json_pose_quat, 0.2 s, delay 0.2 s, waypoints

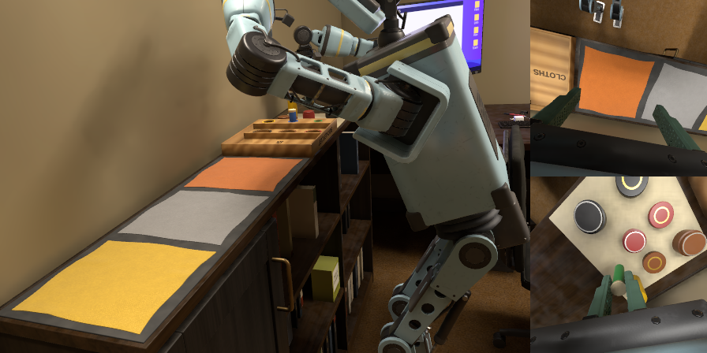R 478 -470 103, -1 0 -100, 42 91 0, 19. L 384 197 259, 0 0 -100, 0 100 0, 110. Base. Camera -106 1345 429, 38 -86 -33, -92 -37 -10
{"right": {"position": [0.478, -0.470, 0.103], "rotation": [0.003, -0.215, -0.977, 0.002], "gripper": 0.019}, "left": {"position": [0.384, 0.197, 0.259], "rotation": [0.000, -0.001, -1.000, -0.002], "gripper": 0.110}, "base": [0.000, 0.000, 0.000]}

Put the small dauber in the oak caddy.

{"right": {"position": [0.446, -0.403, 0.114], "rotation": [0.004, -0.209, -0.978, 0.001], "gripper": 0.017}, "left": {"position": [0.384, 0.198, 0.260], "rotation": [0.001, 0.000, -1.000, 0.000]}}
